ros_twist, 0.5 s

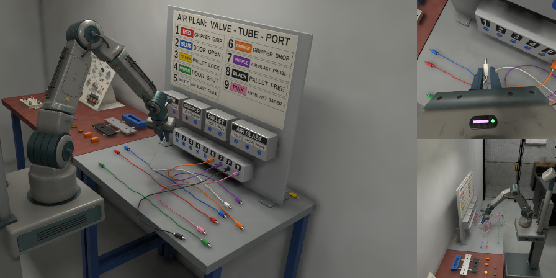R 584 72 1002, 43 24 -87, 48 -88 -1, 15. Base. Camera -425 -1118 1686, 67 62 -40, 70 -71 8

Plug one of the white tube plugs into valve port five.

twist: {linear: {x: -0.002, y: -0.184, z: -0.039}, angular: {x: -0.01, y: 0.00, z: -0.67}}
gripper: {position: 0.000}
cmd_vel: {linear: {x: 0.000, y: 0.000}, angular: {z: 0.000}}
